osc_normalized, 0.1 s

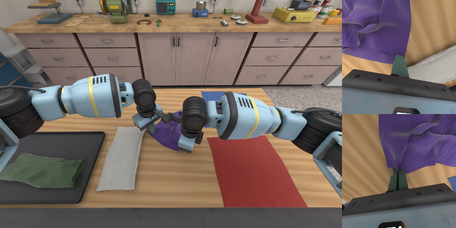R 417 -61 874, 1 2 -100, 94 -35 0, 3. L 495 83 875, -2 -3 -100, -69 72 0, 0. Base. Head 0 49. Camera 169 0 1357, 66 0 -75, 0 -100 0

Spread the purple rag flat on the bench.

[-0.012, -0.011, 0.012, 0.000, 0.000, 0.000, 0.90, 0.000, 0.000, 0.000, 0.000, 0.000, 0.000, 1.00, 0.000, 0.000, 0.000, 0.000, 0.000]
